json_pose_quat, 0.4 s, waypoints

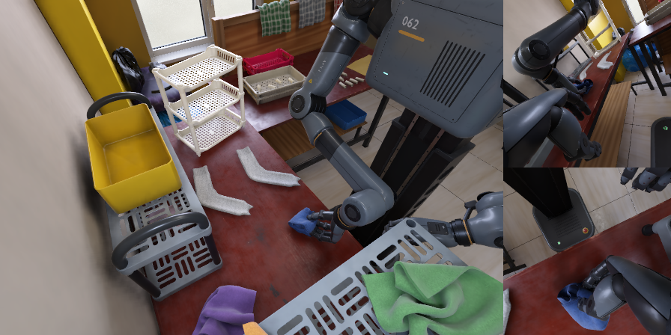R 331 5 42, 36 -75 -56, -24 51 -83, 9, tips 17 32 123, 24 57 125, 6 58 124, -13 52 121. L 158 177 57, 18 -17 -97, -69 68 -25, 52, tips 17 -12 124, 27 -81 124, 6 -81 124, -16 -82 121. Base. Camera 669 255 743, -30 -59 -75, -87 49 -3
{"right": {"position": [0.331, 0.005, 0.042], "rotation": [0.103, -0.195, 0.862, -0.457], "gripper": 0.009, "thumb": [0.017, 0.032, 0.123], "index": [0.024, 0.057, 0.125], "middle": [0.006, 0.058, 0.124], "ring": [-0.013, 0.052, 0.121]}, "left": {"position": [0.158, 0.177, 0.057], "rotation": [0.050, -0.381, 0.916, -0.115], "gripper": 0.052, "thumb": [0.017, -0.012, 0.124], "index": [0.027, -0.081, 0.124], "middle": [0.006, -0.081, 0.124], "ring": [-0.016, -0.082, 0.121]}, "base": [0.000, 0.000, 0.000]}

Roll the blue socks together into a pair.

{"right": {"position": [0.326, 0.012, 0.038], "rotation": [0.080, -0.206, 0.908, -0.355], "gripper": 0.068, "thumb": [0.017, 0.002, 0.123], "index": [0.027, 0.089, 0.125], "middle": [0.006, 0.091, 0.124], "ring": [-0.016, 0.086, 0.122]}, "left": {"index": [0.026, -0.081, 0.124], "ring": [-0.016, -0.081, 0.121]}}
